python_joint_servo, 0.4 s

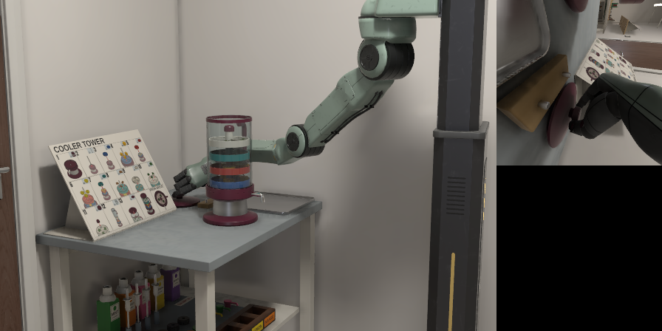R joints 34 46 38 63 -66 -152, 824 -274 40, 82 -14 -56, 17 98 0, 17, tips 20 30 149, 21 79 151, 8 52 89, -13 48 80. Torso joints 593. Camera -238 1842 548, 35 -92 -17, -93 -36 -1
arm.servo_j([0.588, 0.808, 0.669, 1.104, -1.154, -2.649])
arm.gripper.move(0.017)
arm.move_thumb(0.020, 0.030, 0.149)
arm.move_index(0.021, 0.079, 0.151)
arm.move_middle(0.008, 0.052, 0.089)
arm.move_ring(-0.013, 0.048, 0.080)
torso.move(0.593)

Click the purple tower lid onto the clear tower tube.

arm.servo_j([0.588, 0.801, 0.700, 1.095, -1.165, -2.626])
arm.gripper.move(0.000)
arm.move_thumb(0.021, 0.045, 0.145)
arm.move_index(0.023, 0.064, 0.146)
arm.move_middle(0.008, 0.052, 0.085)
arm.move_ring(-0.013, 0.048, 0.076)
